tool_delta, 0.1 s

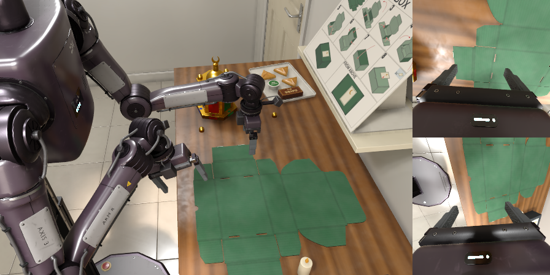R -87 733 629, 35 94 5, 93 -35 5, 110. L 117 805 875, 0 100 0, 8 0 -100, 110. Base. Camera 1796, -2 67 74, 100 4 0

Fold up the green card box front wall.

R492493498504498498500 L500500500500500500500 B500500500
